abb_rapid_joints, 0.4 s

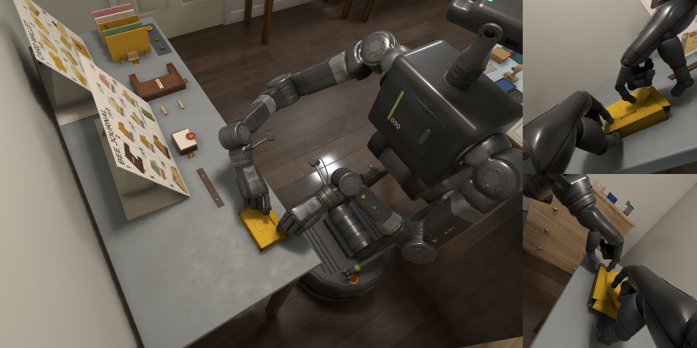R joints 43 31 -39 89 91 -72 -56, 470 -75 836, 1 28 -96, 4 96 28, 39, tips 15 9 117, 15 84 117, 6 44 74, -10 40 66, -21 39 59. L joints 13 5 -50 117 -42 -80 57, 439 16 833, 47 -1 -88, -87 -17 -46, 8, tips 15 -30 124, 15 -64 126, 6 -44 75, -10 -40 66, -22 -39 60. Torso joints 267. Base. Camera 755 302 1738, -32 -44 -84, -88 47 9
T_ROB_R: MoveAbsJ [43.4,30.9,-39.2,89.1,90.5,-72.0,-56.0], vmax, fine, tool0;
T_ROB_R: g_MoveTo 39.5;
T_ROB_R: Set_thumb [15.5,9.2,116.7];
T_ROB_R: Set_index [15.4,83.7,116.9];
T_ROB_R: Set_middle [6.5,43.6,74.1];
T_ROB_R: Set_ring [-10.0,40.4,65.9];
T_ROB_R: Set_little [-21.2,38.9,59.3];
T_ROB_L: MoveAbsJ [13.0,4.9,-49.7,117.5,-41.8,-80.2,56.5], vmax, fine, tool0;
T_ROB_L: g_MoveTo 8.2;
T_ROB_L: Set_thumb [14.9,-30.4,124.5];
T_ROB_L: Set_index [15.0,-63.5,125.9];
T_ROB_L: Set_middle [6.4,-43.6,74.5];
T_ROB_L: Set_ring [-9.6,-39.9,66.5];
T_ROB_L: Set_little [-21.6,-38.8,59.9];
Set_torso [267.4];
Set_base [0.0,0.0,0.0];

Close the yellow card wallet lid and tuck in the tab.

T_ROB_R: MoveAbsJ [40.4,29.0,-37.6,87.7,93.1,-69.1,-60.3], vmax, fine, tool0;
T_ROB_R: Set_thumb [14.5,9.3,115.3];
T_ROB_R: Set_index [15.4,84.2,116.1];
T_ROB_R: Set_middle [6.5,43.8,73.8];
T_ROB_R: Set_ring [-10.0,40.4,66.0];
T_ROB_R: Set_little [-21.1,39.2,59.6];
T_ROB_L: MoveAbsJ [13.0,5.0,-49.6,117.2,-41.6,-80.1,56.6], vmax, fine, tool0;
T_ROB_L: g_MoveTo 7.6;
T_ROB_L: Set_thumb [15.1,-30.7,124.4];
T_ROB_L: Set_index [15.0,-63.5,124.9];
T_ROB_L: Set_middle [5.8,-43.6,74.4];
T_ROB_L: Set_ring [-10.1,-39.9,66.4];
T_ROB_L: Set_little [-21.3,-39.3,59.8];
Set_base [0.1,0.0,0.0];
